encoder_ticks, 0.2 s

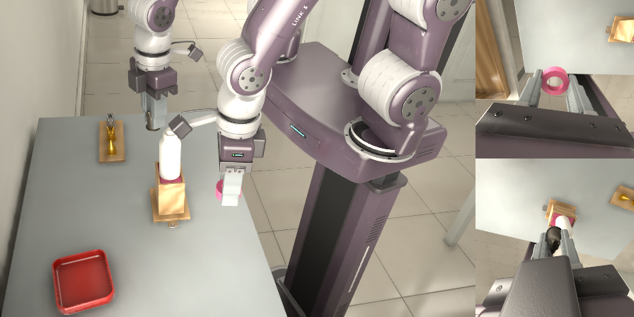R joints -14 10 29 109 0 32 1, 375 -114 290, -1 -1 -100, 22 -98 0, 23. L joints -10 2 30 119 -1 29 166, 337 143 299, 0 1 -100, -42 -91 -1, 42. Torso joints 826. Base. Camera 638 615 798, -43 -66 -61, -87 48 10
1893,2163,2380,3291,2043,2412,2064,23,1937,2076,2387,3404,2037,2372,3936,42,826,0,0,2048

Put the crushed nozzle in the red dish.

1869,2275,2367,3179,2043,2423,2066,20,1937,2076,2387,3405,2038,2373,3934,32,826,0,0,2048
